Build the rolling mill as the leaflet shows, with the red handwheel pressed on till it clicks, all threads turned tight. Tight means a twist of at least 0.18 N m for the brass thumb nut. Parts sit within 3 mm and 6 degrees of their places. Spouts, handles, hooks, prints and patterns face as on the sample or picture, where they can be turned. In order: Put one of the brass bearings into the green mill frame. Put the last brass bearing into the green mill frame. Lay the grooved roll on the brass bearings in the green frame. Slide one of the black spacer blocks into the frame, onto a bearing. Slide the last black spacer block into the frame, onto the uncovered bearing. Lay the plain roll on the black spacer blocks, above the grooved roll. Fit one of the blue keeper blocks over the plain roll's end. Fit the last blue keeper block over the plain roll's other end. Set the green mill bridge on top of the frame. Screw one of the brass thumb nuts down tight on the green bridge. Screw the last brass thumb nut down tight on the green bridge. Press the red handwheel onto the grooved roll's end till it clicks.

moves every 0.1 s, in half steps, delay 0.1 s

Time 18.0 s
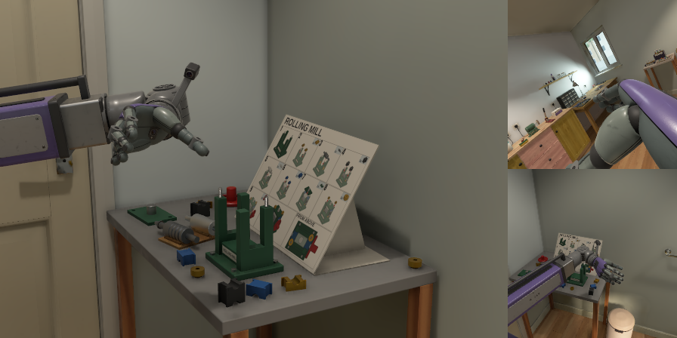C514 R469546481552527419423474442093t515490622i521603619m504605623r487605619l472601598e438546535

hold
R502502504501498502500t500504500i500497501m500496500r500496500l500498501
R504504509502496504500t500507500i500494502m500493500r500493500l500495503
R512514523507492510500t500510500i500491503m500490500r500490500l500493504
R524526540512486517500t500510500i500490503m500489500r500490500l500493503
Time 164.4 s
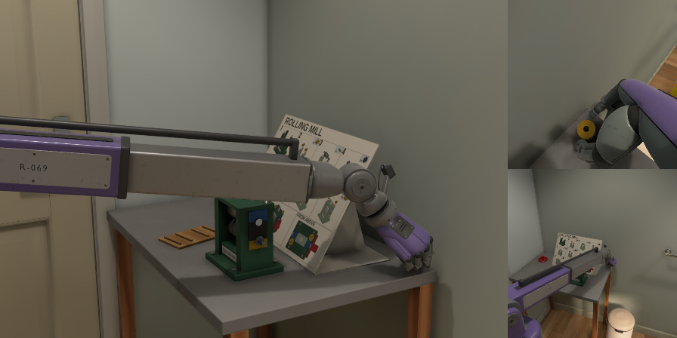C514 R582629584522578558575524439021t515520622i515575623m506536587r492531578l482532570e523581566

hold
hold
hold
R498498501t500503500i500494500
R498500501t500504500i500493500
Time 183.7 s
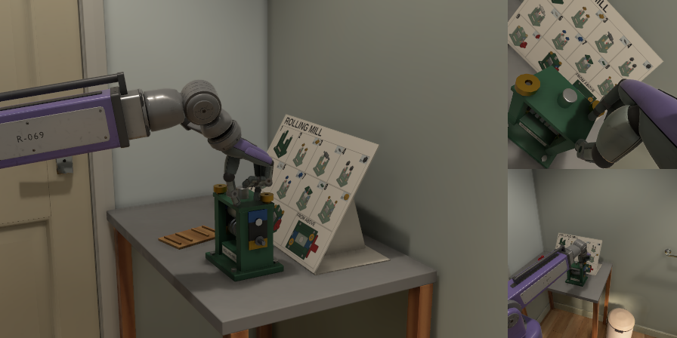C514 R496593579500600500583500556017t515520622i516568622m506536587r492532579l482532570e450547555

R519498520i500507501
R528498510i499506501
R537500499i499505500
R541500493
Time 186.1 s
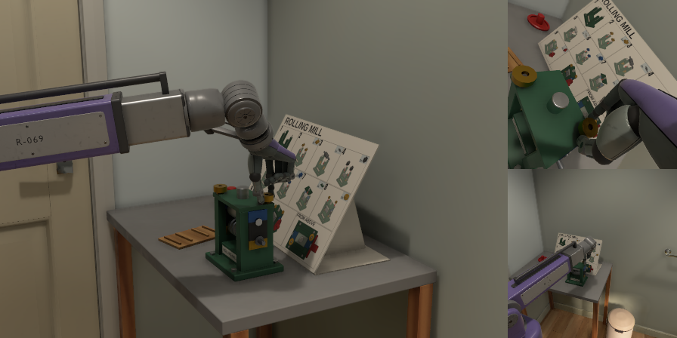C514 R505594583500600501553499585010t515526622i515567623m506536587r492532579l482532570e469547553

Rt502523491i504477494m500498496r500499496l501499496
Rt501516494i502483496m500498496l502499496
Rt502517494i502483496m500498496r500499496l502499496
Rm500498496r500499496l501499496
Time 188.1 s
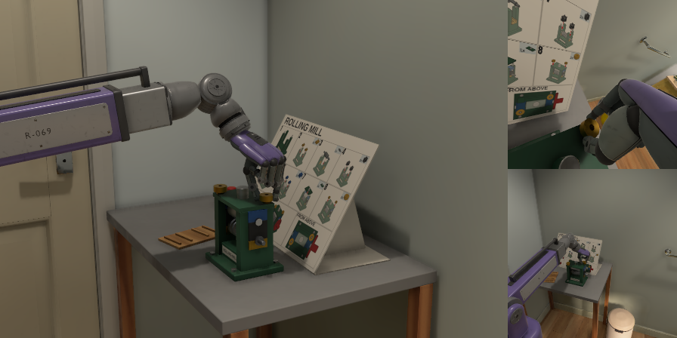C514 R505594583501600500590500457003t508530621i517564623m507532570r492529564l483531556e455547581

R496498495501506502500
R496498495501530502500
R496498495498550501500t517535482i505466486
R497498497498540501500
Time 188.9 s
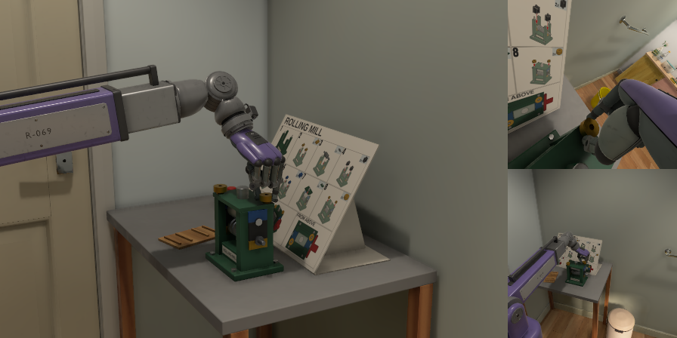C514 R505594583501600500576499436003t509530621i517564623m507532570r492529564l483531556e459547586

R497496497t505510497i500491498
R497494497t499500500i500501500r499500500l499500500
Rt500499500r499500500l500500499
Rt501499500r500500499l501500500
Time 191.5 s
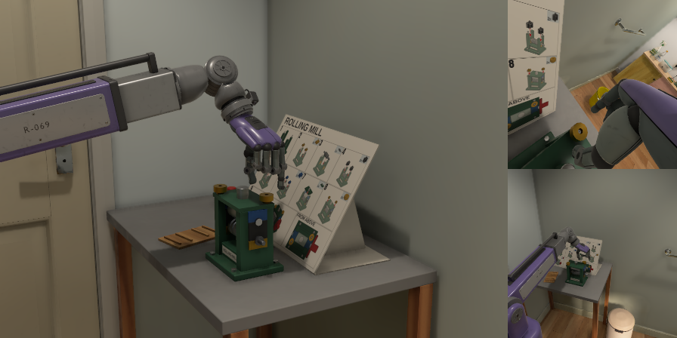C514 R505586582500600500576500435038t515510623i516586623m506540594r492531578l482532570e459540587

Rt500483499i506515497m501559523
Rt500489499i504508498
Rm501521499
hold
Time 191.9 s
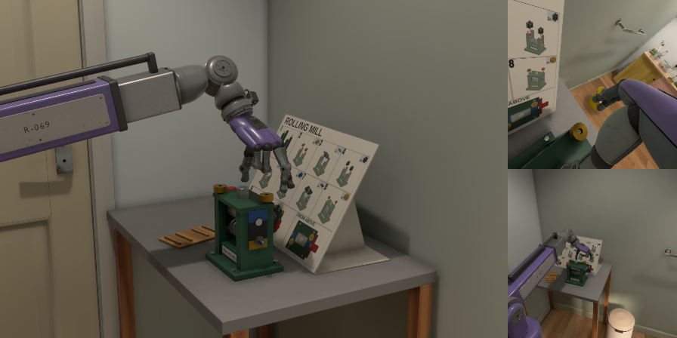C514 R505586582500600500576500435093t515491622i523603619m506600624r492531578l482532570e459540587

hold
R502500504502498499500t500503500i500497501m500496500
R504500514504496498500t500507500i500494502m500492500
R500500539507490497500t500510500i500491503m500489501
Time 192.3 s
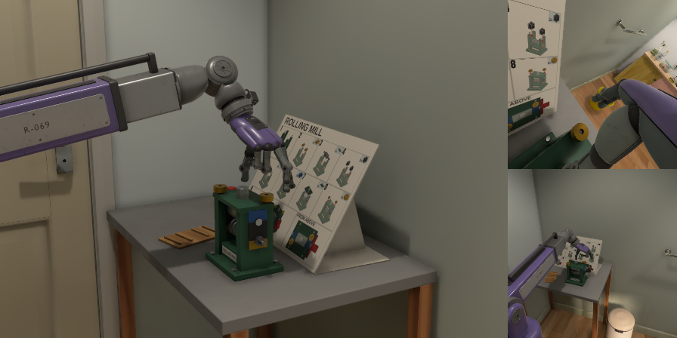C514 R505587583501600501576500435093t515492622i524602620m506602623r492531578l482532570e459540587

R494502566510484493500t500511499i500490502m500489500
R485506587514480492500t500511500i500490502m500489500
R479510598518478490500t500511500i500490501m500489500
R477512604519476489500t500510500i500492500m500495500
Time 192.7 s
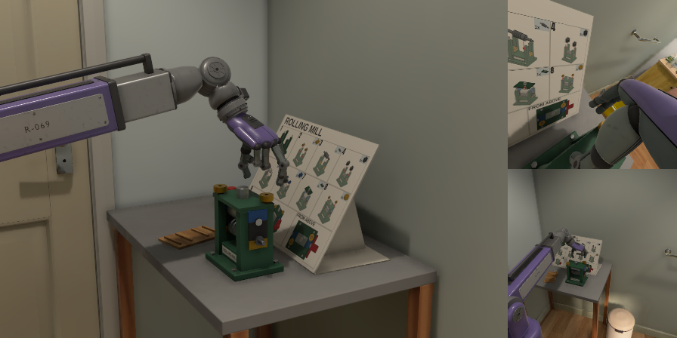C514 R504588599505599509584501445068t515505622i524589623m506588623r492531578l482532570e456541593

R475514604518476490500m500496500
R475516604518474492500t500499500i500498500m500497499
R474516602520474491500t501510499i500492500m500490498r500499497l501500498
R474518601519476489500t500497500i500499500m500499500r499500500l500500501
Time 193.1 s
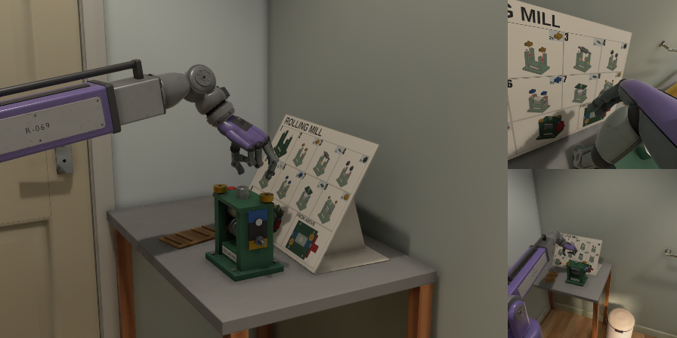C514 R499591622508597522592501461055t515512622i523582623m506581622r492531578l482532570e448545602

R474520601519476489500t499500500i500501500
R474520601520476491500t499497500r500500501
R474522601518476492500
R474522601515482494500
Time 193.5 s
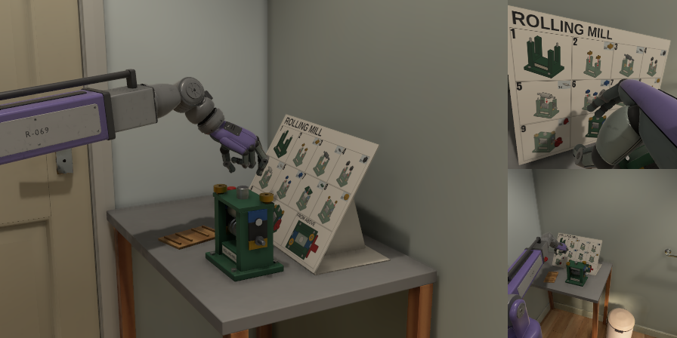C514 R494595644510593536597499478053t515513622i524581623m506581623r491531579l482532571e443552611

R474524601511488495500
R474526602
R474528602
R476530600
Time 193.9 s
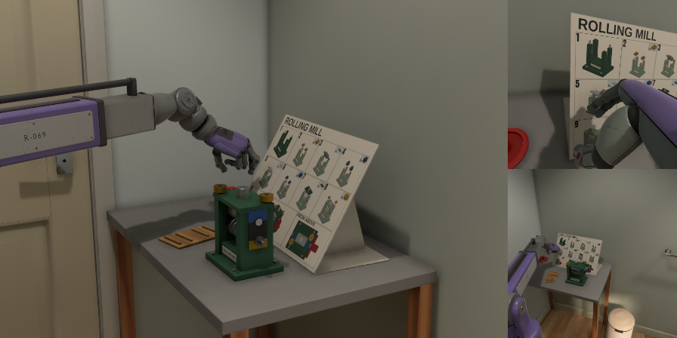C514 R488601667510590542599497485053t515513622i524581623m506581623r491531579l482532571e439558625

R476532600
R477540597
R480544591
R489548570
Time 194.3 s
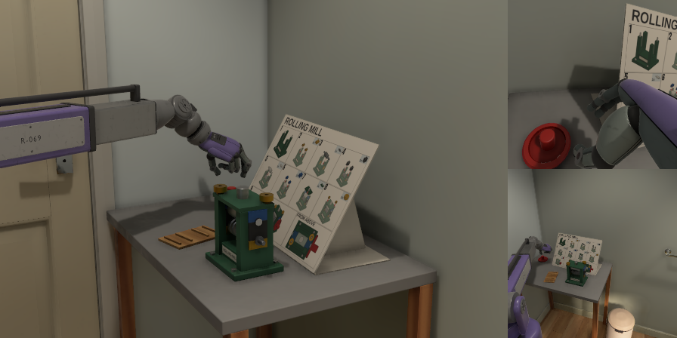C514 R483609688510590542599497485053t515513622i524581623m506581623r491531579l482532571e436564645

R495548548
R498534525
R499520513
R501506502
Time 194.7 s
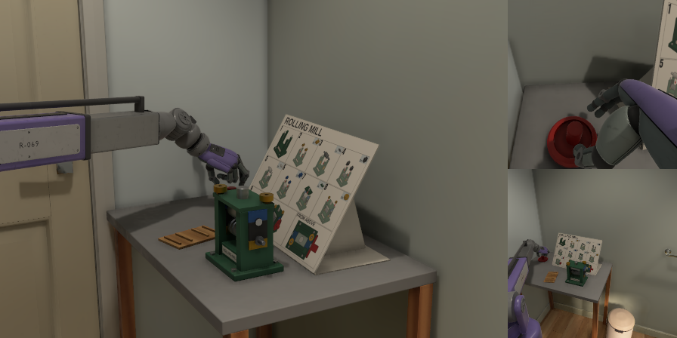C514 R482618698509590543599497485053t515513622i524581623m506581623r491531579l482532571e436573656

hold
hold
hold
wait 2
R502512506t500502500i500496500m500497500
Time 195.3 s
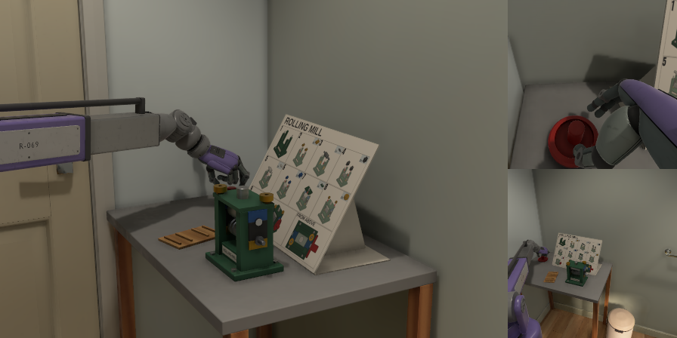C514 R483619698509590543599497485053t515513622i524581623m506581623r491531579l482532571e436574657

R504526514t500504500i500494500m500495500
R503534516i500494500
R504530514t500503500i500495500m500495500
R502522510i500496500m500495500
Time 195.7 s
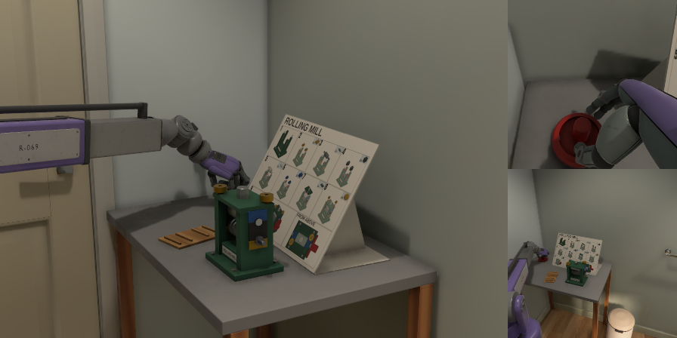C514 R483624701509590543599497485045t515516622i524576623m506577623r491531579l482532571e437578659

R501516506t500502500i500496500m500495500
R501506502t500503500i500496500m500495500
Rt500504500i500496500m500495500
Rt500504500i500496500m500495500
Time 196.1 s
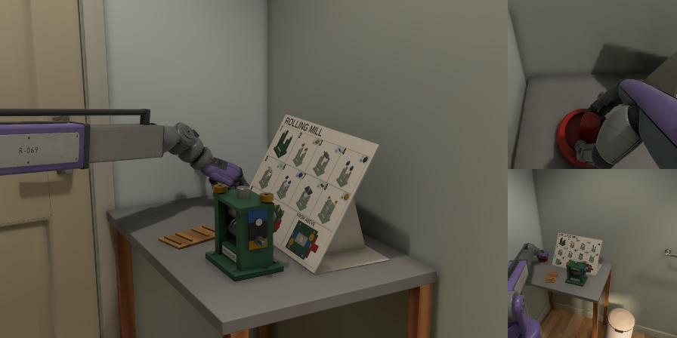C514 R484628703509590543599497485037t515519622i523571623m506571623r491531579l482532571e437582661

Rt500505500i500496500m500495500
R499498498t500505500i500496500m500495500
Rt500505500i500496500m500495500
Rt500505500i500496500m500501500
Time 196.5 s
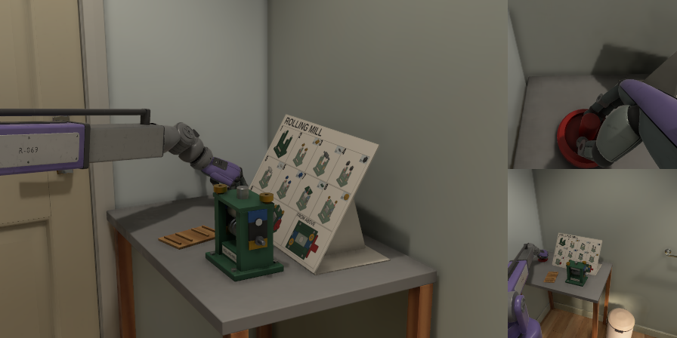C514 R484628703509590543599497485026t515524622i524566623m506565623r491531579l482532571e437582661

Rt499500500i500496500
Rt500504499i500499500m500497499r500500499
Rt501512497i499494499m500492498r500499497l501500498
Rt501514496m500491497r500499496l502499496
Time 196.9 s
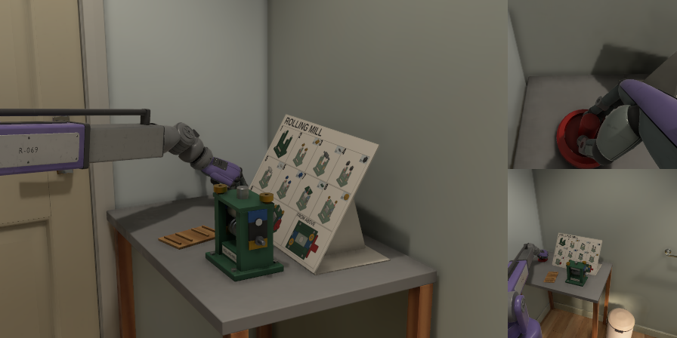C514 R484628703509590543599497485023t515526622i524564623m506565623r491531579l482532571e437582661

Rt501515495i499493498r500499496
Rt502516495i499493498m500492497r500499496l502499496
Rr500499496l502499496
Rr500499496l501499496
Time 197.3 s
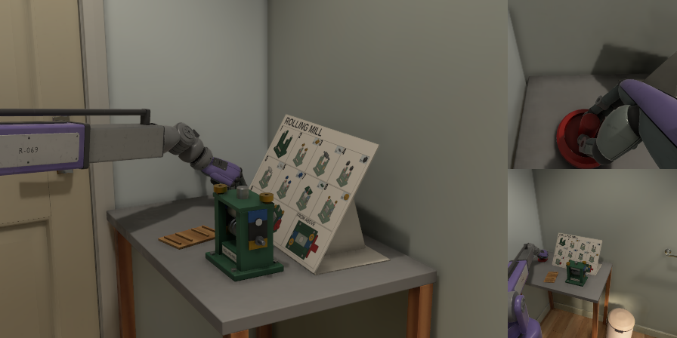C514 R484628703509590543599497485020t515527622i524563623m506563623r492530575l483531566e437582661

Rr500499496l501499496
R499496498t501516495r500499496
R499494498r500499496l501500498
Rr500499496
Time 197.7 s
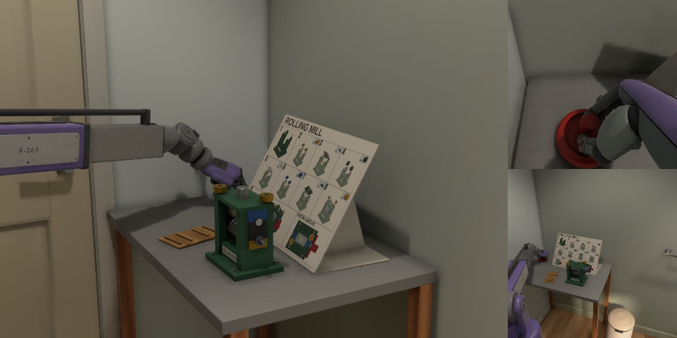C514 R484628703509590543599497485020t516527622i524563623m506563623r492529570l484529561e437582661

hold
Rr500500496l500501499
hold
R499492498
R499484498r500500497l500501499
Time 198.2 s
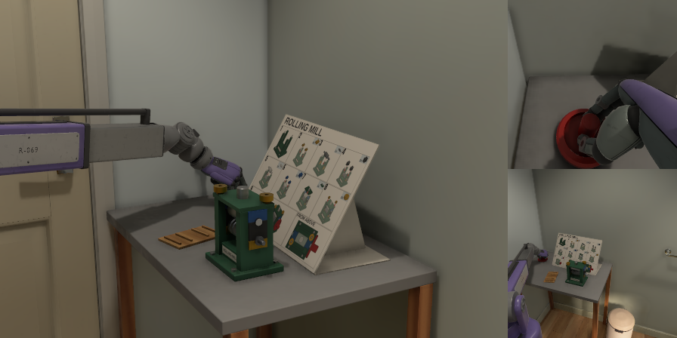C514 R484628703509590543599497485020t516527622i524562623m506563623r492528566l484530558e437582661

R501464493
R503436486
R503412477t501517495m499491497r500501498
R505398465t501519493i499492498m499490496
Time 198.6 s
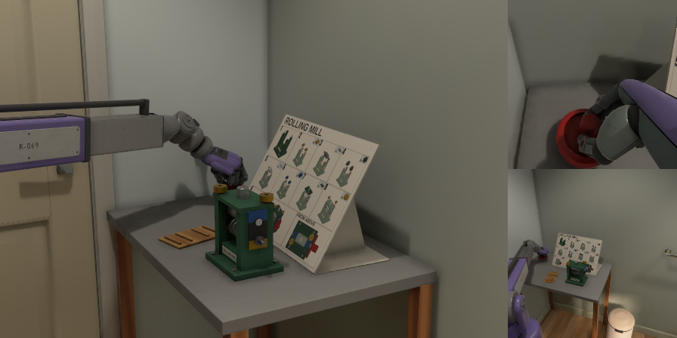C514 R484618701509590543599497485020t516527622i524562623m506563623r492528565l483531556e438575660

R507394456t502521492i499491497m499489495
R508394449t502522492i498490498
R510398443m500489495
R512402436
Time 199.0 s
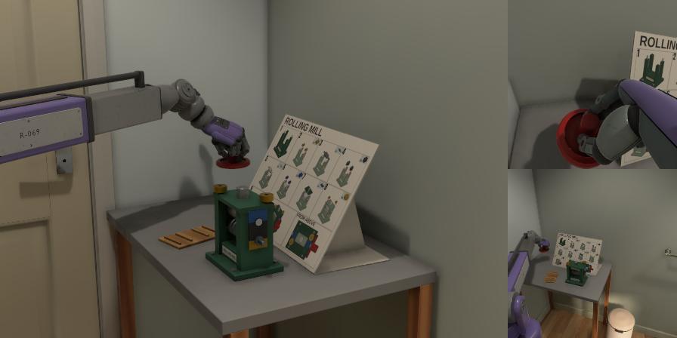C514 R486597692509590543599497485019t516528622i523562623m505562623r492529564l483531556e438557652

R513406429
R515412424
R516416417
R517424412
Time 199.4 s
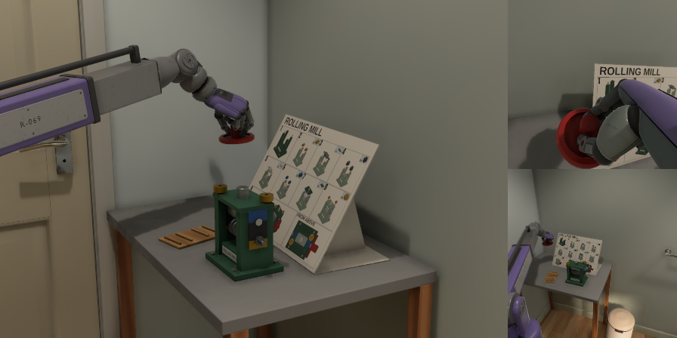C514 R489577677509590543599497485019t515527622i523561623m506562622r492529564l483531556e440540639

R517432408
R517438403
R519446398506502504500
R519456398512506512500
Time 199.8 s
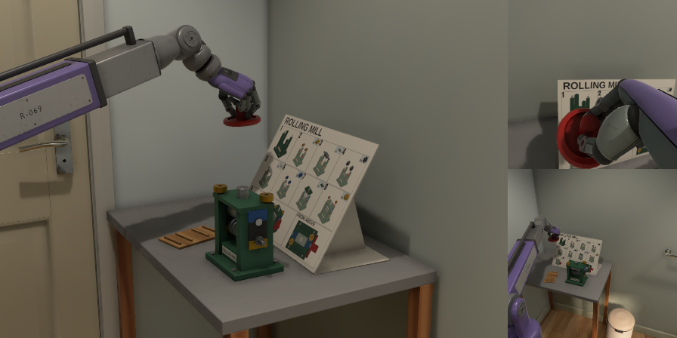C514 R493564657509590543599497485019t515527622i523561623m506562622r492529564l483531556e442528622

R521466397519510520500
R519474398524512525500
R520484395524512526500
R520492395524512526500t501523491i499493498m500490496
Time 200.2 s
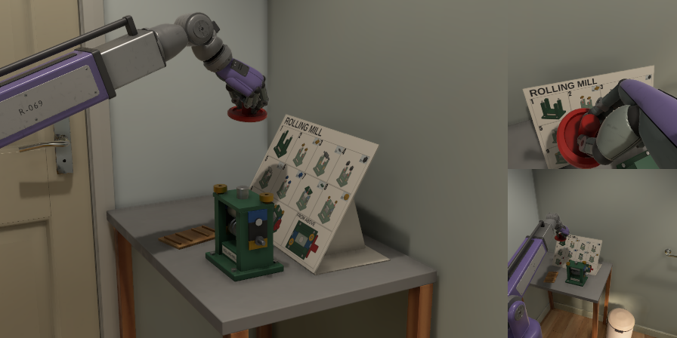C514 R497557636500583556597515479019t515527622i523561623m506562622r492529564l483531556e448522600

R521500393525512528500
R519508394525512528500
R520516395524512526500
R519524398524512526500
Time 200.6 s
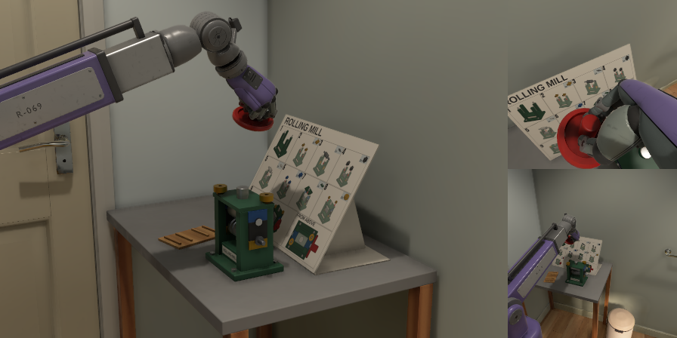C514 R501558614489569571589539476019t514527622i523561623m506562622r492529564l483531556e456522577

R518534401524512526500
R517542403523514529500
R517548408523514527500
R516556410524512526500
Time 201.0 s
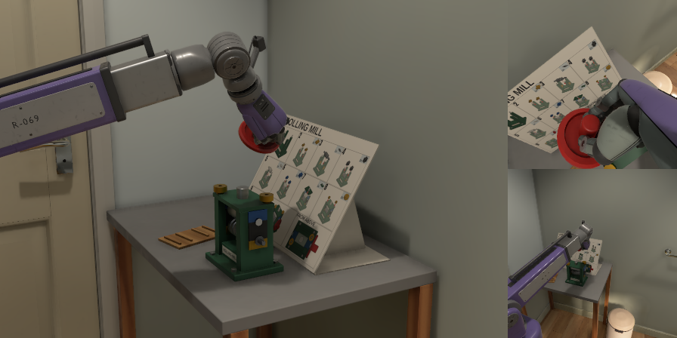C514 R505565594484552584577560477019t514527622i523561623m506562622r492529564l483531556e464529555

R513562414524512526500
R513568418525512528500
R511574425525512528500
R509580431524512526500t503521492i499493498m500491496
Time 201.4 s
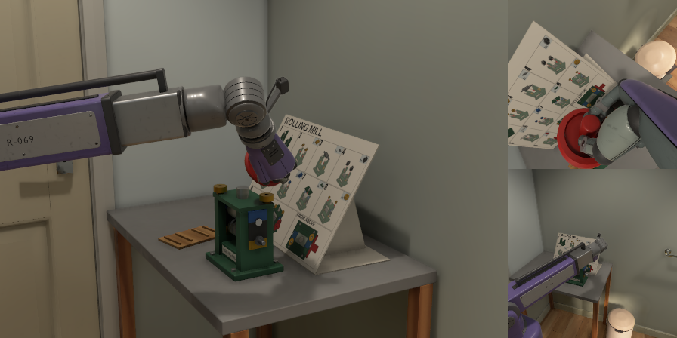C514 R508578577484532594561578484019t514527622i523561623m506562622r492529564l483531556e470543536

R505584437523512527500t504523491i499492498m500490496
R506588443523512527500
R504592453523512527500
R500598461523514527500m499489496
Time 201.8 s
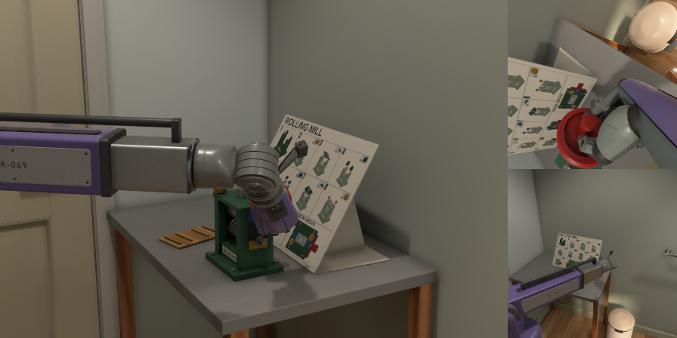C514 R510596564488511599543590495019t515528622i524561623m506562623r492529564l483531556e475563521

R496592476522512525500
R491578493520510522500
R488554507513506516500
R488524514
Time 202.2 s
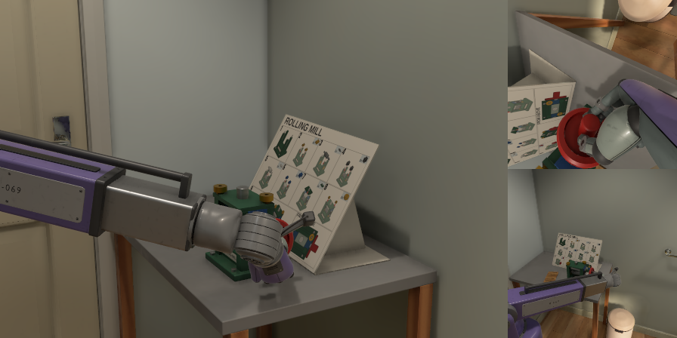C514 R509614561496493600526596508019t515528622i524561623m506562623r492529564l483531556e476585513

R492504512
hold
hold
hold
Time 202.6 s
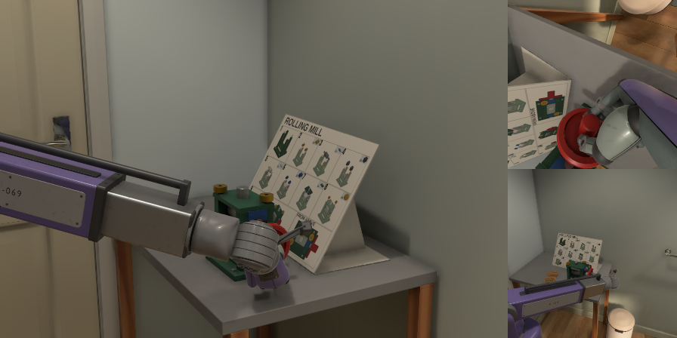C514 R508616563497492600525597509019t515528622i524561623m506562623r492529564l483531556e475588514

hold
R498498501
hold
R498500501
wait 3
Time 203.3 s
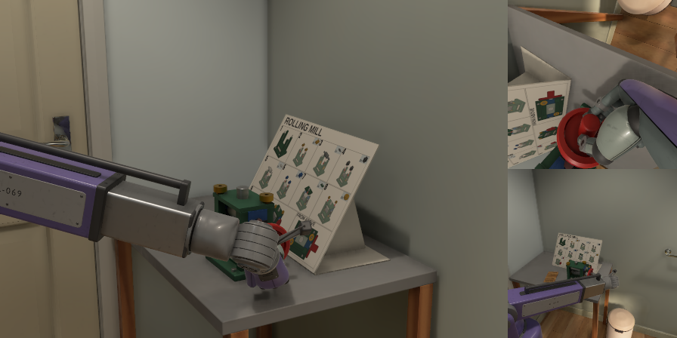C514 R508616563497492600525597509019t515528622i524561623m506562623r492529564l483531556e475588515

R498498501503498503500
R498500505509490505500
R497502508511488504500
R495500509
R492498508
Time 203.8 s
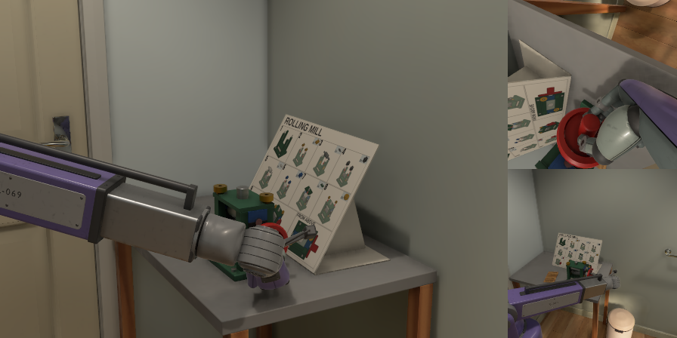C514 R507616564492487599522597514019t515528622i524561623m506562623r492529564l483531556e477591514

R493498509
R493498509
R495498509
R496498506
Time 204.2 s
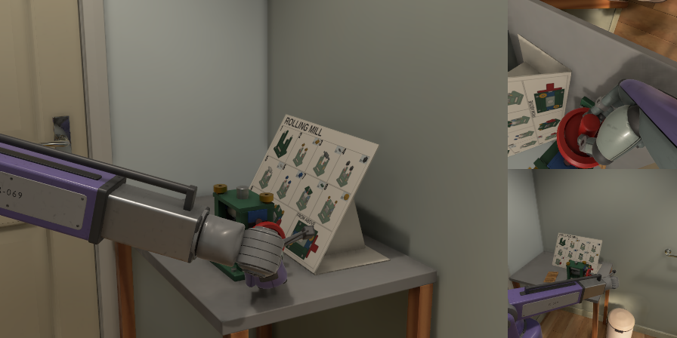C514 R506616566491487599521596515019t515528622i524561623m506562623r492529564l483531556e477591516

R497498503
hold
hold
R498498501t503526490i498490497m500488495
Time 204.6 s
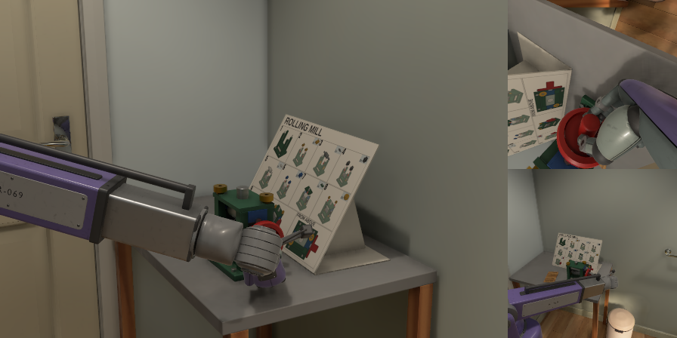C514 R505616567491487599521596515019t515528622i524561623m506562623r492529564l483531556e476591517

R496498506t505538481i497483494m499481491l501500502
R492498512t505541478i497481493m499479489l501500501
R491498515t506542476i497478492m500477488
R492498512m501478489
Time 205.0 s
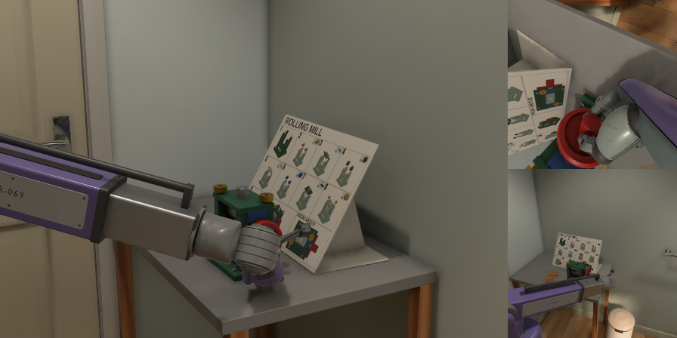C514 R504616568491487599521596515017t516529622i524561622m505561623r492529564l483531556e475591518

R492498512i495479493
R492498517
hold
hold
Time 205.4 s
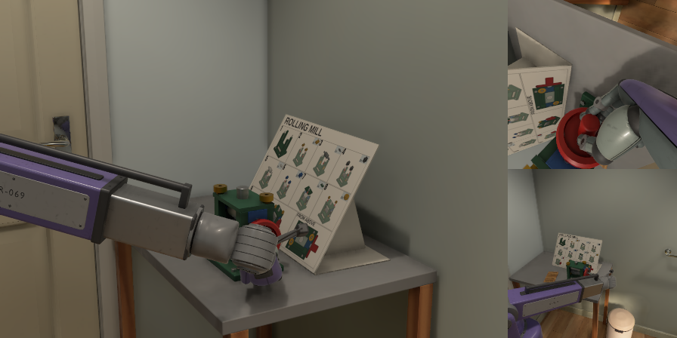C514 R504616569491486599521596515016t516528622i528558622m506560622r492529564l483531556e474591519

R495496509
R498496505
R499496503
R500496500
R500496500
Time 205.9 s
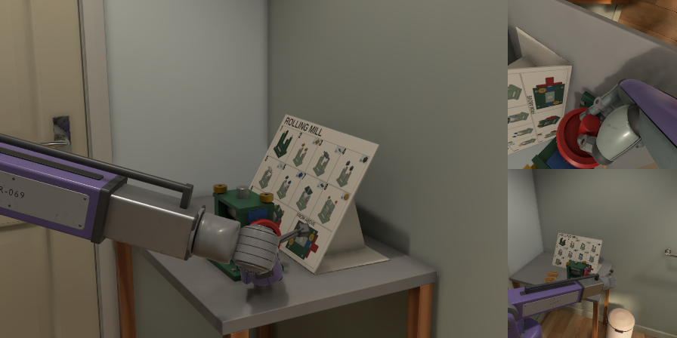C514 R504616569491486599521596516016t515528622i528558622m505560622r492529564l483531556e475591519

hold
Ri491481492
hold
R499498498t507543475
R501498497
R502498495
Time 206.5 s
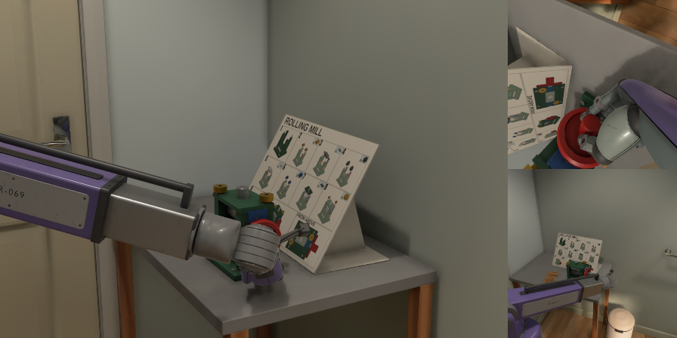C514 R504616569491486599521596516015t515528622i527557621m505561623r492529564l483531556e475591518

hold
Rt508543475m500477488
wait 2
R500500500t503524491i495490497m500488495
R499500503t499500500i500499500m499500500r500500501
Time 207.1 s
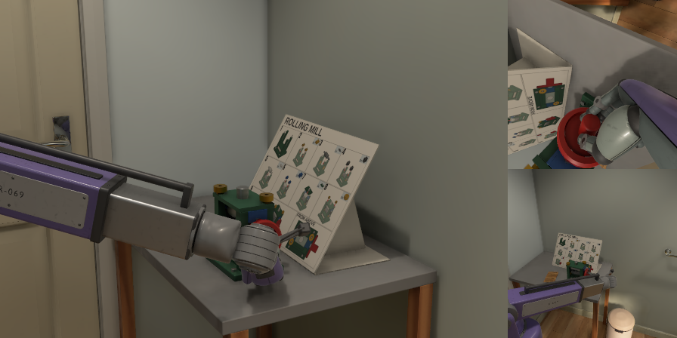C514 R504616568491487599521597515015t516529622i527556621m505561623r492529564l483531556e475591518

Ri501500500m500501500r500500501
Rt500500499i500499500m500501500r500500499
Ri499500500m500501500r500500499
Rt501501499m500502500
